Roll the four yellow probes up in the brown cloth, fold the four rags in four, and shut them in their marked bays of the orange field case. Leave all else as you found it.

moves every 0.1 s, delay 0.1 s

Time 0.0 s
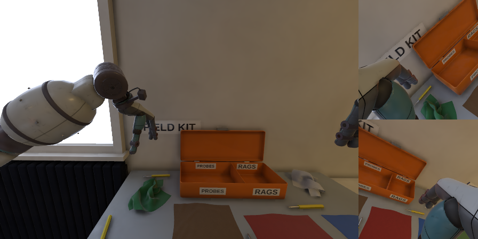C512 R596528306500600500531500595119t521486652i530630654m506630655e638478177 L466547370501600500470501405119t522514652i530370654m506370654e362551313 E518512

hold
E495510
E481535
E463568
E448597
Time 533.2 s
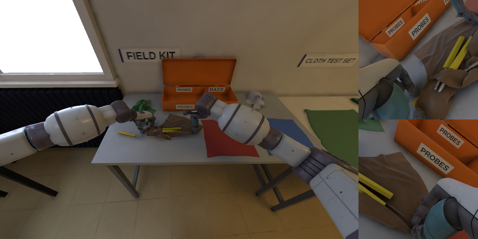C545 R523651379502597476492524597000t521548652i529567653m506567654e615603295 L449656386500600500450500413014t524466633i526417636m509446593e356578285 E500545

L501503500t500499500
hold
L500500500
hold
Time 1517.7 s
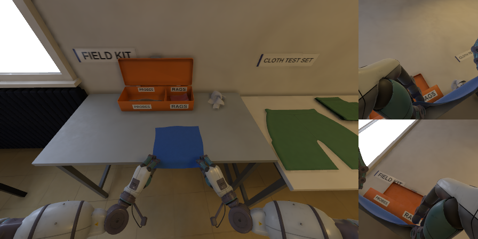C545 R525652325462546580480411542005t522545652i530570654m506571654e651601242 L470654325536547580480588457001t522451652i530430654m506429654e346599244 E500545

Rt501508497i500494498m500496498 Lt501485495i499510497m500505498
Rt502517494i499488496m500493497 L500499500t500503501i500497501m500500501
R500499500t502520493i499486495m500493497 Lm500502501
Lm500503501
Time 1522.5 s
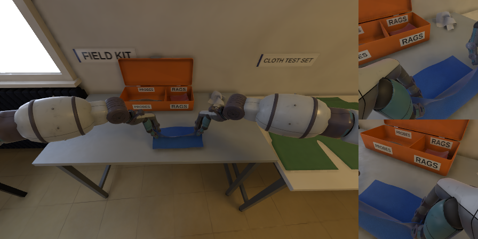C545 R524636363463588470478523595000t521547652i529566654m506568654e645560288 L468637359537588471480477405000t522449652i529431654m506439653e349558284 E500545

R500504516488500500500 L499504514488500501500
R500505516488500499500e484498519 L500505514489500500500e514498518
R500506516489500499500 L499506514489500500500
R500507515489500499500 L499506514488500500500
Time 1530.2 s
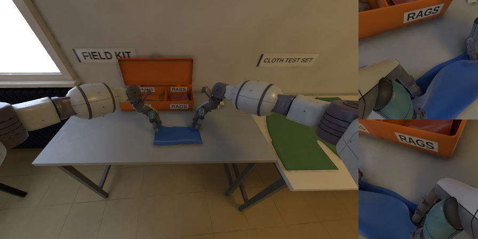C545 R524645380464563431479567571014t521541653i530575655m506575654e619566311 L467646376537563431479434428013t522459653i530425655m506425654e372565306 E500545

Lt499500500i500500499m500499500
Rt500497500i500503500m500503500 Lt500503500i500497500m500497500
R500500500 Lm500497500
hold
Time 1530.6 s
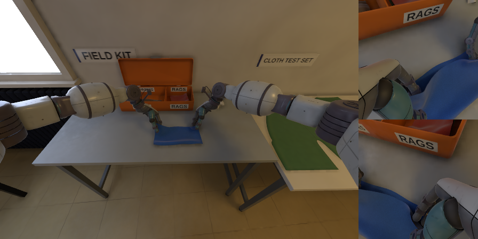C545 R524645381464563431479567571019t521538653i530578655m506578654e619566311 L467646376537563431479434428019t521462653i530422654m506422654e372563307 E500545

Ri500501500m500501500 L500499500
hold
hold
hold
R500499502 L499500502
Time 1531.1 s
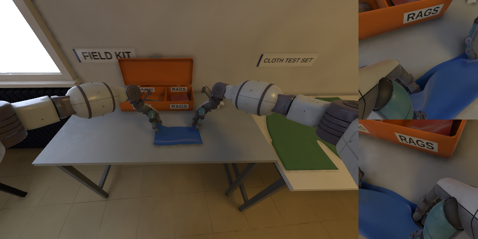C545 R524645381464563431479567571022t521537653i530579655m506579654e619566311 L467645376537563431479434428022t521463653i530421655m506421654e372563307 E500545

R500499503m500501500 L499499504t500501500i500499500m500499500
R500498506 L499498506
R501498508t500499500i500501500 L500498508
R501497511 L499497511
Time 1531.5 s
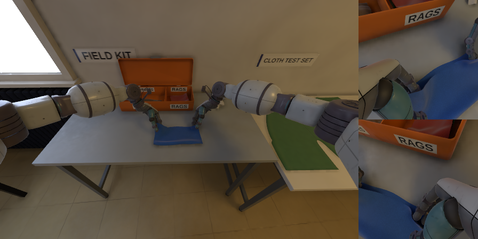C545 R524644382464562431478567571023t521537653i530579655m506580654e618566311 L467645377537563432479434428024t521464653i530420655m506420654e373563307 E500545

R501497512t501498500i500501500m500501500 L499497512t500501500i500499500m500499500
R501495513 L499496513
R502494513i500501500 L499495512t500501500
R502494513 L498494512t500501500
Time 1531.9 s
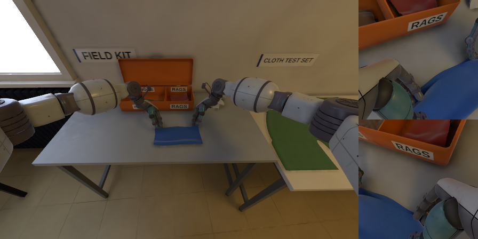C545 R525642387464562431478567571025t522535653i530581655m506581654e616566313 L467643382537562431479434428025t521465653i530419655m506419655e375564309 E500545

R502494512t500499500i500501500m500501500 L498494512t500501500i500499500m500499500
R502494512 L498494512
R502494512t500499500i500501500m500501500 L498494512t500501500i500499500
R502494512 L498494512i500499500m500499500
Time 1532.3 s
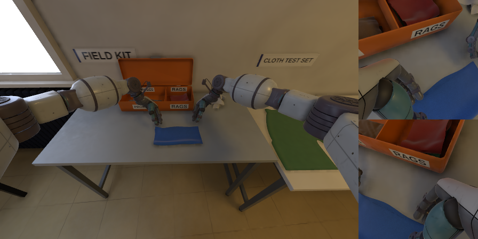C545 R525640392464562431478567571027t522534653i530582655m506582654e612565315 L466641387537562431479434428027t521466653i530418655m506418655e378563311 E500545

R501493511t500499500i500501500m500501500 L498494512t500501500
R501493510 L498493510i500499500
R502495508e495494504 L498495508e505494505
R501497506 L499496506
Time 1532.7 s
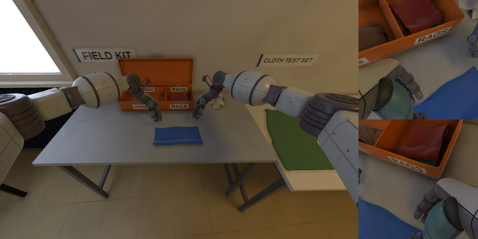C545 R526637396464562431478567571029t521533653i530583655m506583654e609565317 L465638392537562431479434428029t521466653i530417655m506417655e381563313 E500545

R501497504 L499497505
R500499502
R500499501
hold
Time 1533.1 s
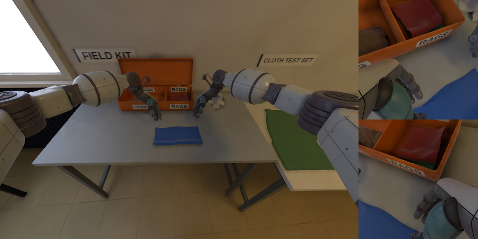C545 R526636398464562431478567571029t521533653i530583655m506583654e608563318 L464637393537562431479434428029t521466653i530417655m506417655e382561314 E500545

hold
R500500499501500499500i500501500 L501500498501501500500t500501500m500499500
R499500497502500498500t500499500m500501500 L502500497502504500500i500499500
R499499494503499498500 L502499494504508500500
R498499492504499497500t500498500i500501500m500501500 L503499492505510500500t501501500m500499500
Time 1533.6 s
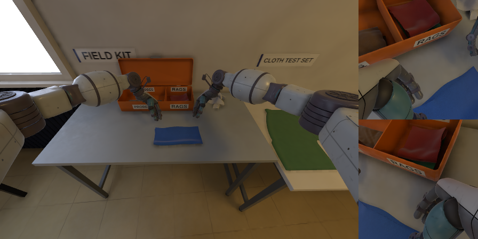C545 R526636397465565432479565573030t521533653i530584655m506584654e610562318 L465637392533565431475436428030t521467653i530416655m506416655e382561314 E500545

R498499491505500496500m500501500 L503499490506513500500
R497498489506500495500i500501500m500501500 L504499488507515500500t500501500i500499500
R497499488506499494500t500499500i500501500m500501500 L504499487508516500500t500501500m500499500
R497499488506499494500t500499500i500501500m500501500 L505499486508516500500t500501500
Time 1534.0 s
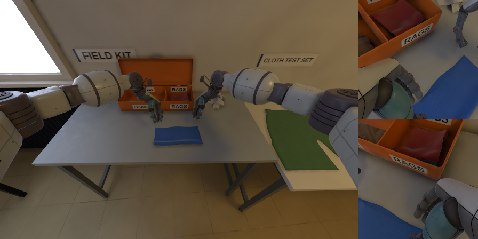C545 R525636393470571437483561577033t521531653i530585655m506585654e613560316 L466637388522570432463442428032t521468653i530416655m506416655e381561314 E500545

R497498489506499495500i500501500m500501500 L505499487508517500500t500502500i500499500e497496499
R496499488506499495500t500499500i500501500m500501500 L505499487508517499500m500499500e497495499
R496499488506499495500t500499500i500501500m500501500 L505498487507516499500i500499500
R497498489506499495500t500498500i500501500m500501500 L504498487507516500500m500499500
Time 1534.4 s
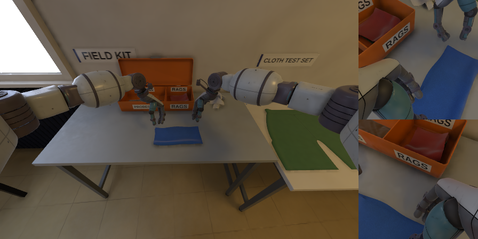C545 R524636389476579443487555582035t521530653i530586655m506586655e617557314 L467637383506578438446450432035t521470653i530415655m505414655e379560313 E500545

R497499488506499495500i500501500m500501500e507489497 L504499486508516500500t500501500i500499500m500499500
R496500488506499495500i500501500m500501500 L504499486508516500500
R496499488506499495500t500499500i500501500m500501500 L504499486507516500500t500501500i500499500m500499500
R497498488506499495500t500499500i500501500m500501500 L504499487507517500500t500501500
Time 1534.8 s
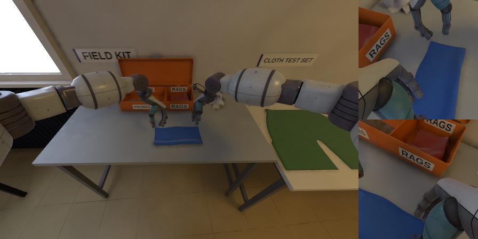C545 R523636385483585450489549587038t521529653i530587655m506587655e620553313 L468637378493585447431457441036t521470653i530414655m505413655e377559311 E500545

R497499488506499494500t500498500i500501500m500501500 L504499486508517499500t500502500i500499500m500499500
R497499488506499494500i500501500m500501500 L504499486508516499500t500501500
R496499488506499495500i500502500m500502500 L504499485507516500500t500501500i500499500m500499500e495496497
R496499488506499495500 L503500485507516500500e495495497
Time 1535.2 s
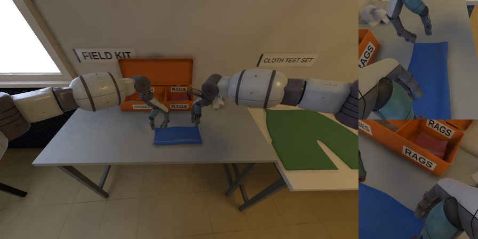C545 R522636380490590458492541591040t521527653i530588655m506588655e622550312 L469637373482590460419464454039t521472653i530413655m505412655e375559310 E500545

R497501488506499494500t501499500 L504499486508516500500t500502500i500499500m500499500
R497501488506499494500t501498500i500501500m500501500e498492502 L503499486508516500500t500501500
R496504488506499495500 L503499485507517500500t500502500i500498500m500498500
R496507489506499496500t500499500 L503499485507517499500i500499500m500499500
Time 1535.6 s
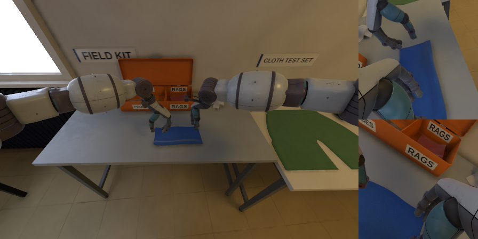C545 R522636376498594466494534594043t522526653i530590655m505590655e622547312 L470637367474593476410467470041t521473653i530411655m505411655e372558308 E500545

R498512492504499497500 L503500485507516499500i500499500m500499500
R499514496502500498500 L503502486508516500500
R500515498 L503509487507514500500t501501500i500499500m500499500
R500515499 L502517490505512500500e497504497
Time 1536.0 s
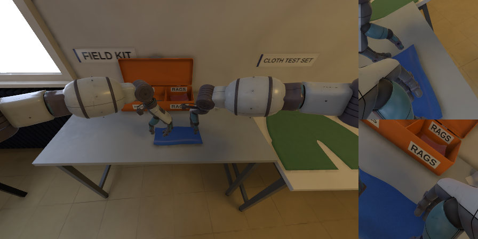C545 R521641373502596471494529596044t522526653i530590655m505590655e622548312 L472637362471595493405470489043t521474653i530410655m505410655e370558306 E500545

R500514500 L501523494503507500500e500507499
R499512500 L500523498e502508500
R500509500 L500519499
R500505500 L499512500
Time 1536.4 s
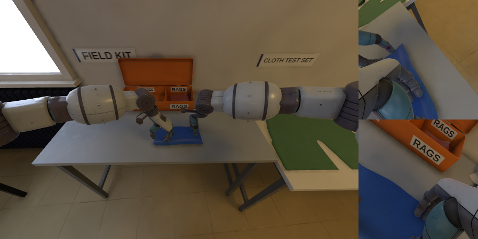C545 R521646373502596471494529596044t522526653i530590655m505590655e621551312 L472646360470595499405470496045t522475653i530410655m505409655e370561305 E500545

L500506500
hold
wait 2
R500501500 L500501500
hold
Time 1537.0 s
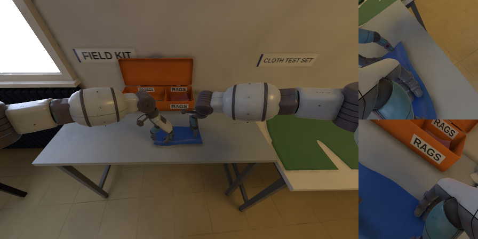C545 R521647373502596471494529596044t522526653i530590655m505590655e621552312 L472648360470595499405470496045t522475653i530410655m505409655e370562305 E500545

R500502500 L500502500
R500502501 L500502500
R500503500 L500503499
R500503500
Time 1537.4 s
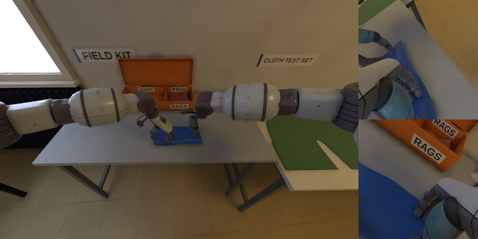C545 R521648373502596471494529596044t522526653i530590655m505590655e621553312 L472649360470595499405470496044t522475653i530410655m505409655e370563305 E500545

R500503500 L500502500
R500503500 Li500498500
Ri500501500
L499502500
Rm501501500
Ri500502500 Li499497500
hold
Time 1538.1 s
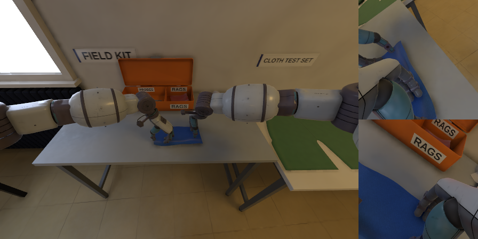C545 R521648373501596472494528596044t522526653i530590654m506590654e620553313 L472649360471596499405471495044t522475653i530410654m505410655e370563305 E500545

Rm500502500
hold
L500502500i500497501m501499500
R501503501499498500500i500502501 L500502499500499500500
R500503502499496499500m499501501 L501502498500497500500i501497501
R500503504499494499500 L502503496499494500500
R499503505499493500500 L503503493499492501500m500500499
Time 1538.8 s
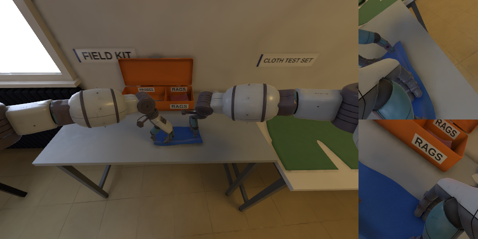C545 R521649374503596471491529595044t522526653i530589655m506590654e620553313 L472649360471596498405471493044t522475653i530410655m506409655e370563305 E500545

R499503507499491500500i500504500m500502501 L504502491500490501500
R499503508499489500500 L505502490500489501500i500496501
R499503509499488500500i500505501 L505503489500489500500i500495500
R498502508499488500500m500503501 L505502489500488500500
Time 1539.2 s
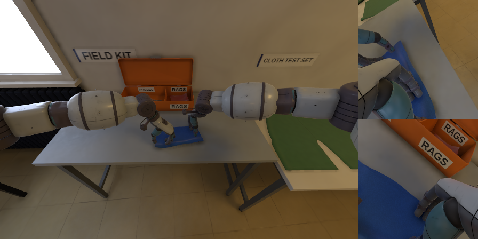C545 R520649376507596471481529594043t522526653i530589654m506590654e619553314 L474649356471596494406471482044t522475653i530410655m506409654e369563304 E500545

R497503508500488500500 L506502489500488500500m500500501
R496503507500488500500i500505501m500503501 L507502489500488501500i501496501
R496503506500488500500 L508502489500488501500
R496503506499488500500 L508502488499488501500
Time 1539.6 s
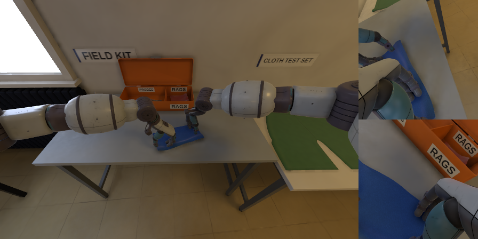C545 R520648379511596473465529589044t522526653i530590655m506590655e618553314 L476649352473596490411471466045t522475653i530409654m506409655e368564303 E500545

R496503506499488500500 L508503489499488500500
R495503506499488500500i501504500 L509503489500488500500
R494503505500488500500m501502501 L509503489500488501500
R494503504500488500500 L509502489500489501500
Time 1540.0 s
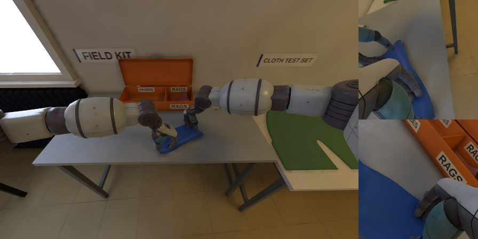C545 R518648382516595475451530582045t522526653i530591655m506591655e616553316 L480649347475596485418471451045t522475653i530409654m506409655e367566302 E500545

R494503504499488500500 L509502490500489501500
R493503503499488500500i500503500m500502500 L510502490500488501500
R492503503500488500500 L510502490500488500500
R493503502500488500500i499502500 L510502490500488500500
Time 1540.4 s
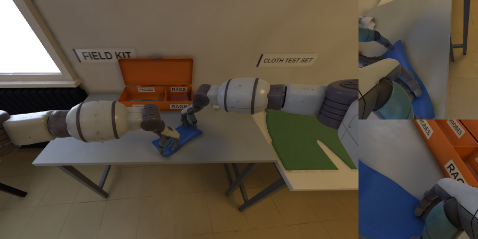C545 R516648383520595478438530572045t522526653i530592655m506591655e613554317 L484649343477596481427471439045t522475653i530409655m506409655e369568303 E500545

R493503502499488500500 L510502491500488501500i500498501
R492503501499488500500m499502500 L511503491499488501500
R492503501500488500500 L512503491499488501500
R492503500500487500500i500501501 L511502492500488501500
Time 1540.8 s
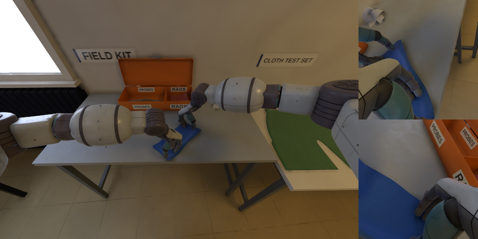C545 R513648384523596481426530561045t522526653i529592654m506591654e611555318 L488649339481596478438471427045t522475653i530409655m506409655e371571304 E500545

R491503499499487500500 L511502492500488500500
R491503499499488499500i501502501 L511502492500488500500
R491503498500488499500m500501501 L511502493500488501500i501498500
R490503498500488500500 L511502493499489501500
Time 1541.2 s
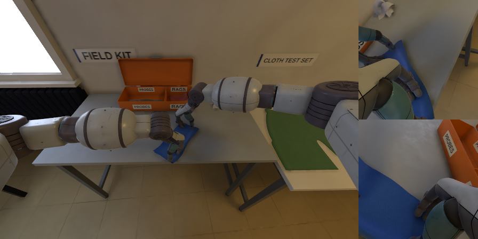C545 R509648384526595486416530545045t522526653i530590655m505591654e607557320 L494649335486596475453471416045t522475653i530409655m506409655e376576306 E500545

R491504497499488500500 L512502494499489501500
R491504497499488500500 L512502494500488500500
R491503496500488499500i500503500m501501501 L512502494500488500500
R490503495500488499500 L511502494500488501500
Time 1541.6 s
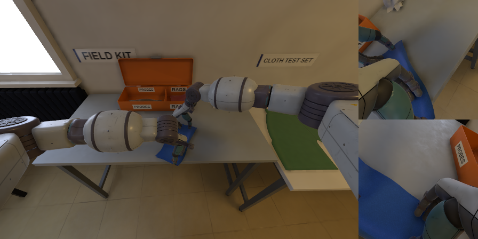C545 R506648384527596490410529533044t522526653i530590655m505591654e605558321 L498649333490596473466471411045t522475653i530409655m506409655e379579307 E500545

R489503494499487499500 L512502495500488501500i500497500
R490503495499487500500 L511502495500488501500
R490503494499488500500 L511502495499488500500
R491503493500488499500m500503500 L511502496499488500500i500498500
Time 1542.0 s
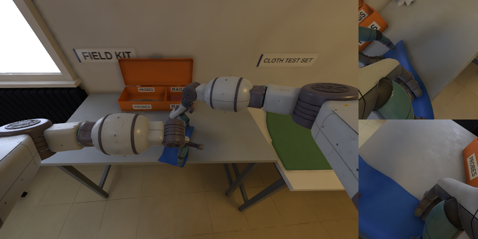C545 R502648382529596495406529516044t522526653i530591655m506590655e602560322 L503649330494596471481471406045t522475653i530409655m506409655e385583309 E500545

R491503493500489499500 L510502497500490501500
R492503494500491500500m499503500 L509502498500491501500
R495503496499494500500 L507502498500493501500
R497504497499495499500 L505502499500496500500
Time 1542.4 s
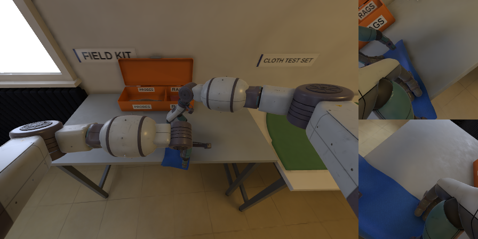C545 R498648379529596500404529502045t522526653i530591655m506591654e599561323 L507649329499596471497471404045t522475653i530409654m506409655e391587311 E500545

Rm500501501 L502502499500498500500
L500502500i500499501
hold
hold
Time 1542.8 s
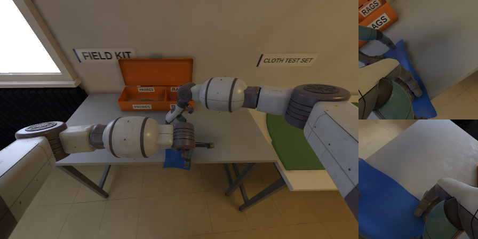C545 R498648379530596500404530498045t522526653i530590654m505591654e598561324 L508649329500596471500471404045t522475653i530409655m506409655e392588311 E500545

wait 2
R500503499500500500500t500499500
R501499499500501500500i501503500m500503500 L499499500499501500500
R502493499500503501500t500498500i501505500m501504500 L498494501500502500500
R504484498500505502500t500498500i500505500m501504500 L496488501502504500500
